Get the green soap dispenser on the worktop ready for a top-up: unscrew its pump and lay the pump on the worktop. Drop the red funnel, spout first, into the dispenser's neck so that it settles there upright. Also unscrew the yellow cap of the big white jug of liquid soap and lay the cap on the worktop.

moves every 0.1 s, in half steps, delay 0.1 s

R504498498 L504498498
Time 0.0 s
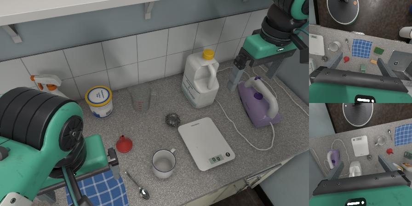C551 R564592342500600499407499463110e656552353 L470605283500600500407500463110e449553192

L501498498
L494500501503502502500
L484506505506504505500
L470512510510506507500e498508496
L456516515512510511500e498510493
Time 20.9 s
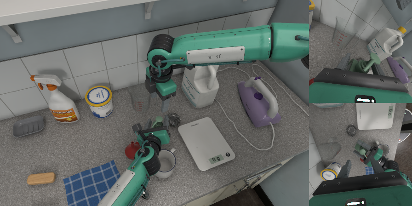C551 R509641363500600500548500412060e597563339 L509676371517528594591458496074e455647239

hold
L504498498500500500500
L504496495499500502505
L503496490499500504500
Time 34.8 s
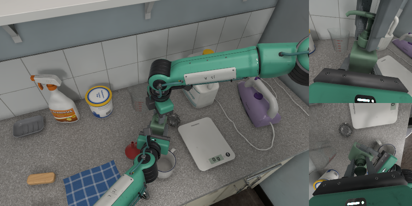C551 R509659360500600500543500410033e597576343 L510675364520531593598500479051e449638237

R504498498500390500500
R504498498500390500500
R503498500500390500500
R501496498500388500500
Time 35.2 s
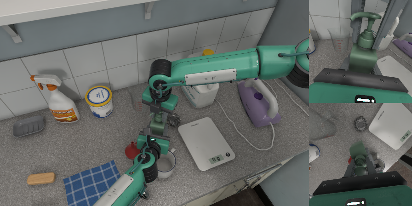C551 R510659360501600500597499476033e599579345 L510676364520531593598500479051e449638237

R501496498499388502500
R501496498499390502500
R501496498499390502500
R501496498499388502500
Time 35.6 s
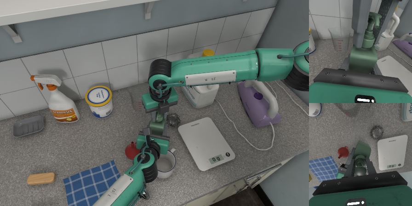C551 R510659360501600500590499544033e599582346 L509676364520531593598499479051e449637237

R501496498499388502500
R502496497499390502500
R501496496499390502500
R501496496499388502500
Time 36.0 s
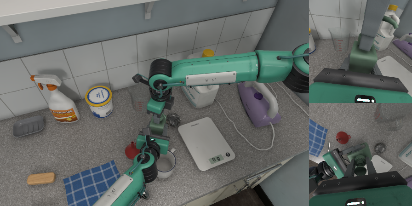C551 R510659361501600500521499598033e600585347 L509675364520531593598499479051e449638237

R501498496499388502500
R499498494497388500500e495508496
R499498494497388500500
R499496494497388500500
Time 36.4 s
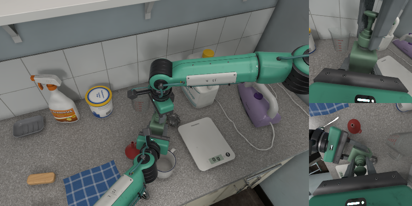C551 R510659361501600501452500588033e601586347 L509676364520531593598499479051e449638236

R500498493497388500500
R500496493497388500500
R500496493497388500500
R500496493497394500500
